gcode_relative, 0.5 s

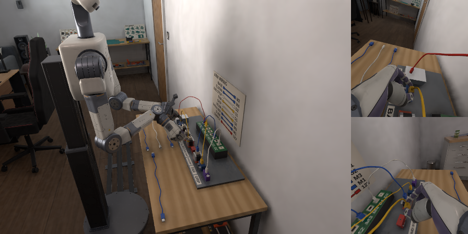R 487 -150 133, 71 1 -71, 1 -100 0, 4, tips 14 34 124, 16 61 125, 7 45 63, -10 42 56, -22 42 51. L 525 164 86, 72 11 -68, 34 -92 22, 4, tips 9 -32 124, 16 -58 125, 6 -45 63, -10 -43 56, -22 -42 51. Base. Camera 214 -1188 850, 18 86 -48, 97 -22 -4

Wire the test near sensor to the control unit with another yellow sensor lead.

T1 G91 G1 X0.0 Y0.0 Z0.0 A0.0 B0.0 C0.0 S0.0
T2 G91 G1 X0.4 Y1.2 Z-0.7 A1.8 B1.3 C-4.9 S0.0
